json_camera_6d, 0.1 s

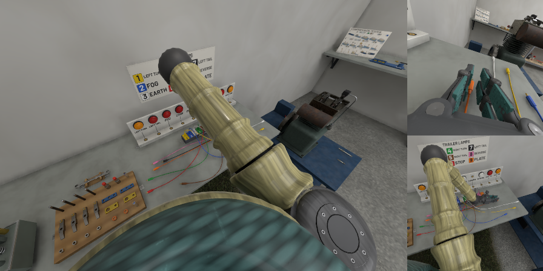R 252 -98 1011, 77 -19 61, 58 61 -54, 17. Base. Head -26 49. Camera 746, 0 -66 -76
{"arm": {"position": [0.252, -0.098, 1.011], "rotation": [0.268, -0.770, -0.579, 0.577, 0.609, -0.543], "gripper": 0.017}, "base": [0.000, 0.000, 0.000], "head": [-0.455, 0.855]}

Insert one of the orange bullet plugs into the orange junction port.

{"arm": {"position": [0.252, -0.091, 1.023], "rotation": [0.273, -0.765, -0.584, 0.556, 0.621, -0.553], "gripper": 0.017}, "base": [0.000, 0.000, 0.000], "head": [-0.452, 0.855]}
